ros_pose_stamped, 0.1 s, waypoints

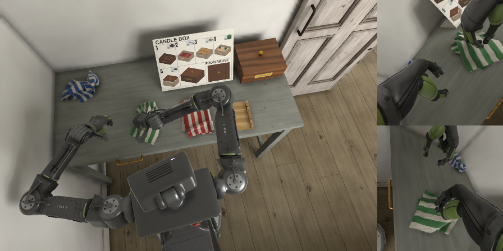R 429 91 907, 0 -1 -100, 71 71 -1, 0, tips 15 41 124, 24 56 125, 6 55 125, -10 40 65, -22 39 59. L 461 262 931, 0 -1 -100, -89 46 0, 42, tips 15 -18 125, 23 -75 125, 6 -75 125, -10 -40 66, -21 -39 59. Base. Camera -54 -41 2052, 36 -8 -93, -25 -97 -2
right_pose: {position: {x: 0.4289, y: 0.0910, z: 0.9070}, orientation: {x: -0.383, y: -0.924, z: 0.003, w: 0.001}}
right_gripper: {position: 0.0000}
right_thumb: {thumb_x: 0.0153, thumb_y: 0.0407, thumb_z: 0.1241}
right_index: {index_x: 0.0239, index_y: 0.0559, index_z: 0.1251}
right_middle: {middle_x: 0.0062, middle_y: 0.0546, middle_z: 0.1249}
right_ring: {ring_x: -0.0099, ring_y: 0.0401, ring_z: 0.0647}
right_little: {little_x: -0.0216, little_y: 0.0391, little_z: 0.0586}
left_pose: {position: {x: 0.4605, y: 0.2620, z: 0.9311}, orientation: {x: 0.518, y: -0.856, z: 0.002, w: 0.004}}
left_gripper: {position: 0.0419}
left_thumb: {thumb_x: 0.0147, thumb_y: -0.0183, thumb_z: 0.1247}
left_index: {index_x: 0.0234, index_y: -0.0751, index_z: 0.1252}
left_middle: {middle_x: 0.0059, middle_y: -0.0755, middle_z: 0.1253}
left_ring: {ring_x: -0.0100, ring_y: -0.0403, ring_z: 0.0658}
left_little: {little_x: -0.0215, little_y: -0.0391, little_z: 0.0595}
base: {forward: 0.0000, left: 0.0000, turn_left: 0.000}

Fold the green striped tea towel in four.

right_pose: {position: {x: 0.4311, y: 0.0913, z: 0.9024}, orientation: {x: -0.381, y: -0.925, z: 0.003, w: 0.001}}
right_gripper: {position: 0.0171}
right_thumb: {thumb_x: 0.0147, thumb_y: 0.0310, thumb_z: 0.1243}
right_index: {index_x: 0.0244, index_y: 0.0624, index_z: 0.1253}
right_middle: {middle_x: 0.0062, middle_y: 0.0627, middle_z: 0.1255}
right_ring: {ring_x: -0.0100, ring_y: 0.0403, ring_z: 0.0657}
right_little: {little_x: -0.0214, little_y: 0.0393, little_z: 0.0593}
left_pose: {position: {x: 0.4605, y: 0.2618, z: 0.9304}, orientation: {x: 0.520, y: -0.854, z: 0.002, w: 0.002}}
left_gripper: {position: 0.0418}
left_thumb: {thumb_x: 0.0149, thumb_y: -0.0186, thumb_z: 0.1242}
left_index: {index_x: 0.0239, index_y: -0.0750, index_z: 0.1252}
left_middle: {middle_x: 0.0058, middle_y: -0.0748, middle_z: 0.1252}
left_ring: {ring_x: -0.0100, ring_y: -0.0402, ring_z: 0.0657}
left_little: {little_x: -0.0208, little_y: -0.0386, little_z: 0.0595}
base: {forward: 0.0003, left: -0.0001, turn_left: 0.000}
